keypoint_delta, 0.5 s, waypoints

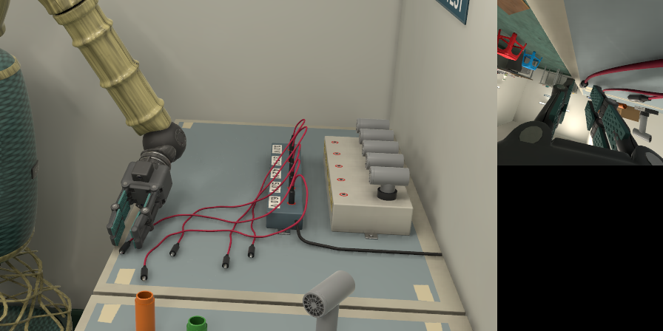R -198 595 1163, -20 42 -89, 98 0 -22, 31. Camera 627, 1 37 93, 100 -3 0

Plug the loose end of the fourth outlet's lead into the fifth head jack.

R498506498502499499503500500
